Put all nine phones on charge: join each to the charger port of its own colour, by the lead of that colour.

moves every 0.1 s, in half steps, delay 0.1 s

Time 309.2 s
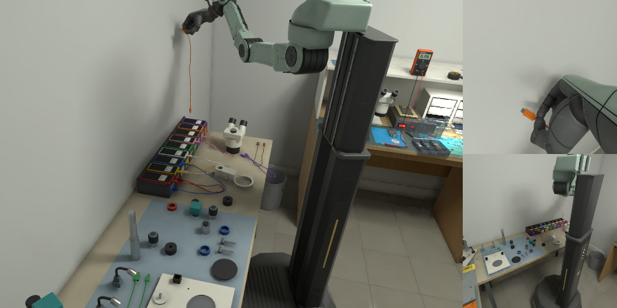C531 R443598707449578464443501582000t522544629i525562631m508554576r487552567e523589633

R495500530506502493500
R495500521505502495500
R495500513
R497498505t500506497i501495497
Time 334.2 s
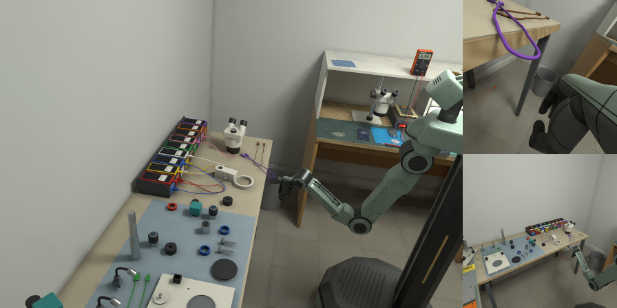C531 R577780616474597503512500599005t522539629i524574630m508552590r487549579e663769560

R500512500e500512500
hold
hold
hold
hold
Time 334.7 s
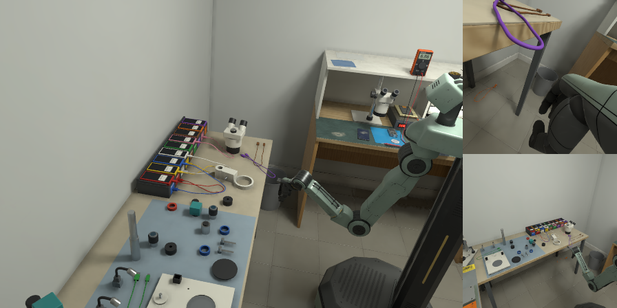C531 R577781616474597503512500599005t522539629i524574630m508552590r487549579e663770560

R500508500e502508499
R500518500e502516499
R500526500e500526500
R500532500e500534500
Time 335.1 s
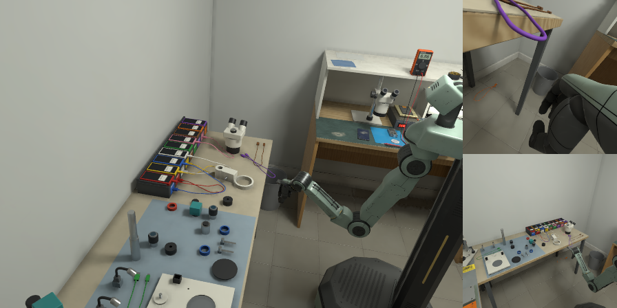C531 R577785616474597503512500599005t522539629i524574630m508552590r487549579e663773560

R500538500e500540500
R500546500e504542498
R500550500e505542498
R500548500e504542498
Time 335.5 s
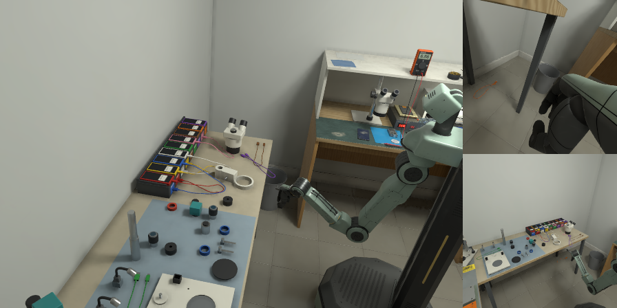C531 R577795616475597503512500599005t522539629i524574630m508552590r487549579e663782560

R500542500e502542499
R500540500e500540500
R500540500e500540500
R500540500e500540500
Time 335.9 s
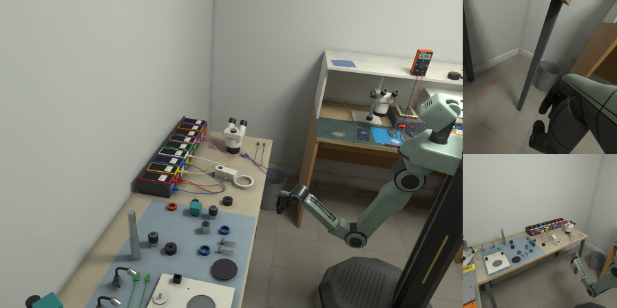C531 R577803616474597503512500599005t522539629i524574630m508552590r487549579e663789560

R500538500e500540500
R500536500e500540500
R500540500e500540500
R500540500e500540500
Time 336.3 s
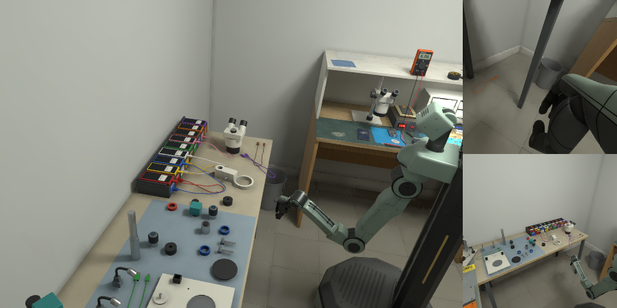C531 R577813616474597503512500599005t522539629i524574630m508552590r487549579e663800560

R500542500e502540499
R500540500e500540500
R500538500e500540500
R500536500e498540501
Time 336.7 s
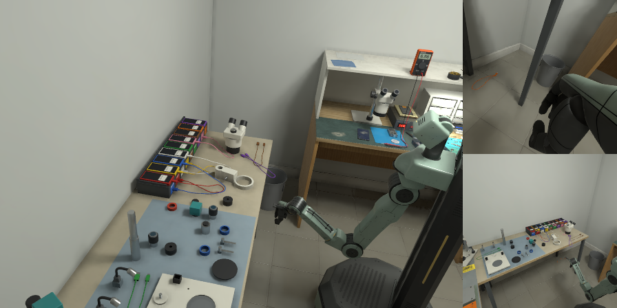C531 R577822616474597503512500599005t522539629i524574630m508552590r487549579e663809560

R500538500e500540500
R500542500e502540499
R500540500e500540500
R500542500e500540500
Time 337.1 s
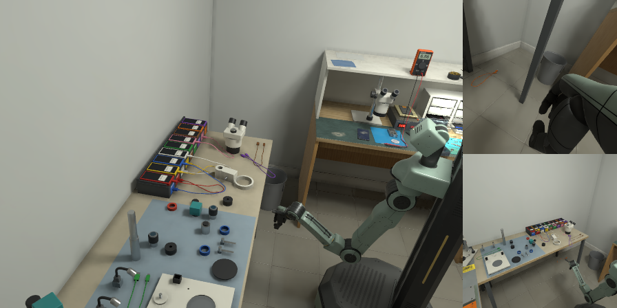C531 R577831616474597503512500599005t522539629i524574630m508552590r487549579e663818560

R500540500e500540500
R500538500e500540500
R500538500e500540500
R500540500e500540500
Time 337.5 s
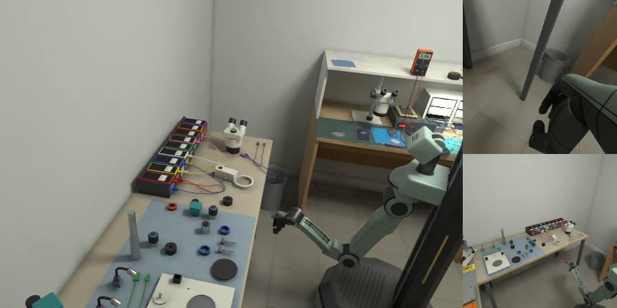C531 R577840616474597503512500599005t522539629i524574630m508552590r487549579e663827560

R500540500e500540500
R500538500e500540500
R500536500e498540501
R500530500e495540502
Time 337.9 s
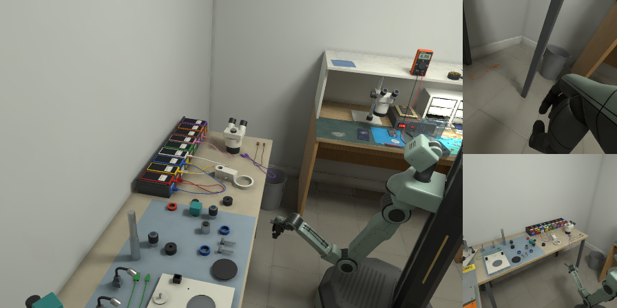C531 R577847616474597503512500599005t522539629i524574630m508552590r487549579e663834560

R500522500e496530502
R500512500e498516501
hold
hold
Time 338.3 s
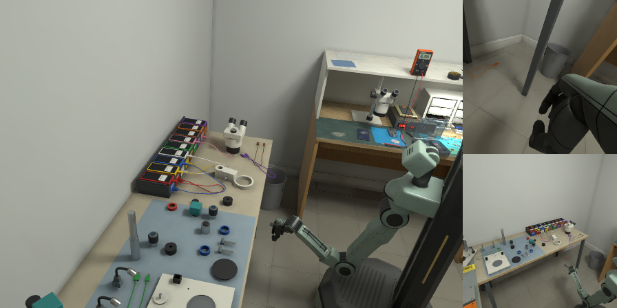C531 R577851616474597503512500599005t522539629i524574630m508552590r487549579e663840560

hold
B503500500
B509500500
B517500500
B525500500
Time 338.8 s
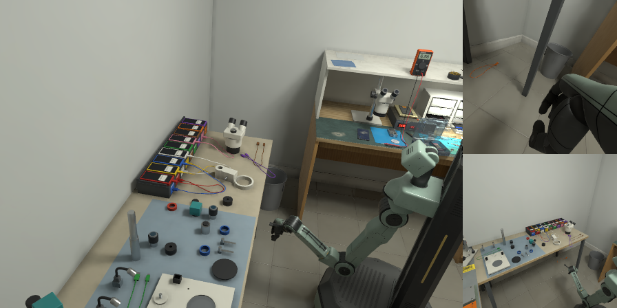C531 R574851617474597503512500599005t522539629i524574630m508552590r487549579e659840562

B533500500
B540500500
B546500500
B551500500
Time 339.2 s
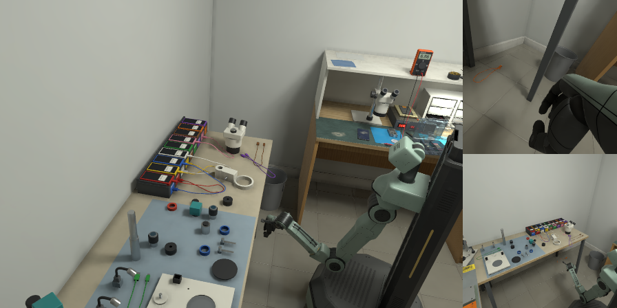C531 R561851625474597503511500599005t522539629i524574630m508552590r487549579e645840571

B555500500
B558500500
B560500501
B561500501
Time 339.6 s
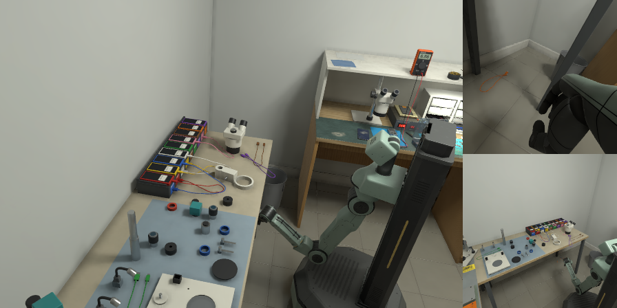C531 R540851638474597503511500599005t522539629i524574630m508552590r487549579e623840584

B561500501
B560500500
B557500500
B553500501
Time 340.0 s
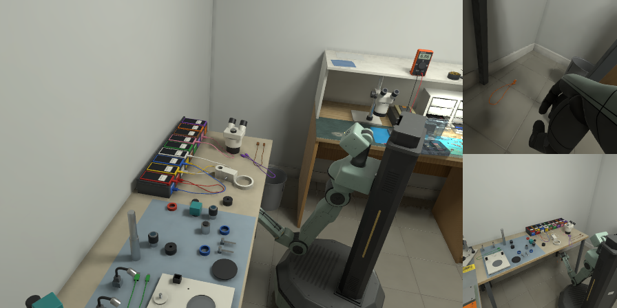C531 R517851652474597503511500599005t522539629i524574630m508552590r487549579e600840598

B549500501
B544500501
B537500500
B530500500
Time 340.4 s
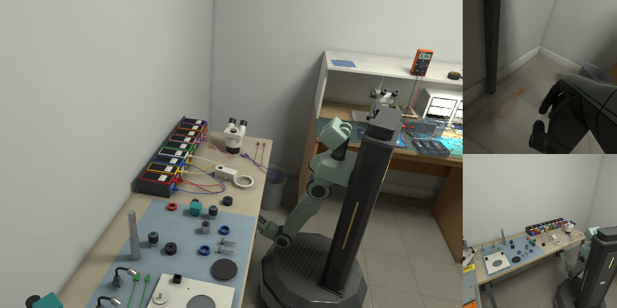C531 R499851662475597503511500599005t522539629i524574630m508552590r487549579e583840608

B523500500
B515500500
hold
hold
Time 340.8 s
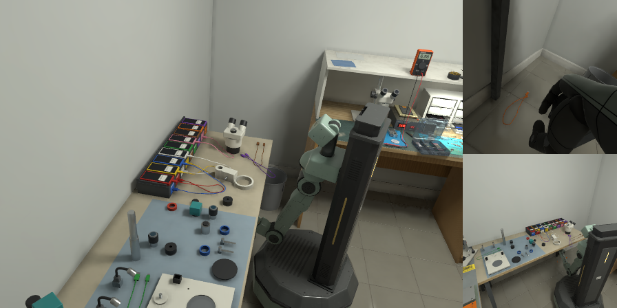C531 R491851667475597503511500599005t522539629i524574630m508552590r487549579e577840612

hold
hold
R496518506500496500500
R493536514500494500500
